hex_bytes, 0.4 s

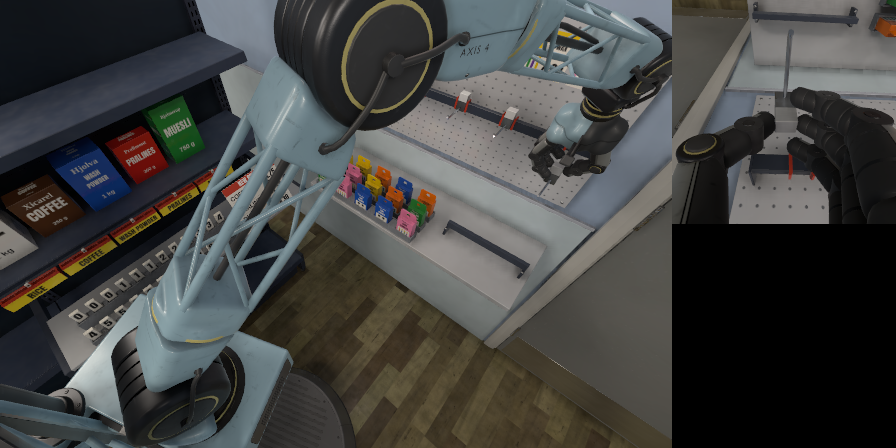R 487 483 539, 23 94 25, -74 -1 68, 19, tips 0 -20 175, 30 15 176, 0 22 178, -30 15 177. Base. Camera 835, -3 78 62, 100 4 0

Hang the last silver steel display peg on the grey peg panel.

4B38E95D37FB7FC7E8F888007F380E8008008008007F2800800800800800800800
